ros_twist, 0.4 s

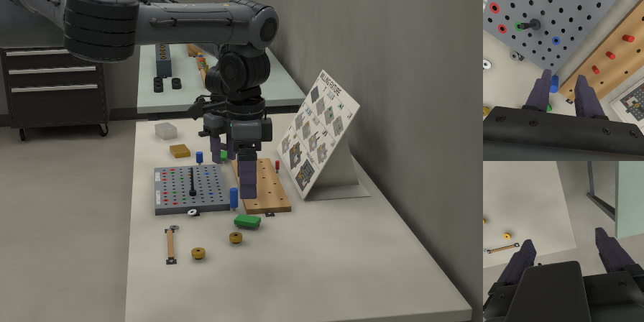R 401 -355 307, 0 0 -100, 0 -100 0, 94. L 368 238 135, 0 0 -100, 85 53 0, 38. Base. Camera 349 -1533 793, 3 93 -35, 100 -4 -2

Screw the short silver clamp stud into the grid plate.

right_twist: {linear: {x: 0.000, y: 0.000, z: 0.000}, angular: {x: 0.00, y: 0.00, z: 0.00}}
right_gripper: {position: 0.094}
left_twist: {linear: {x: 0.165, y: -0.024, z: -0.064}, angular: {x: 0.01, y: 0.00, z: 0.63}}
left_gripper: {position: 0.038}
cmd_vel: {linear: {x: 0.000, y: 0.000}, angular: {z: 0.000}}
